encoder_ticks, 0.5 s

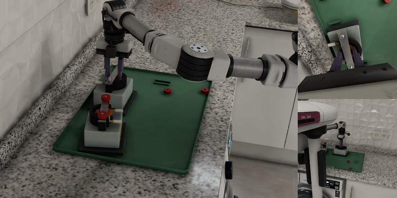R joints -39 97 85 72 84 97 49, 855 26 1017, 0 0 -100, -99 -12 0, 32. Torso joints 664. Base. Camera 255 1425 1762, 28 -83 -48, -94 -34 5
1606,3155,3015,2869,3008,3151,2606,32,664,0,0,2048

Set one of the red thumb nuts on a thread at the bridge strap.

1597,3167,2986,2920,2996,3176,2558,42,662,0,0,2048
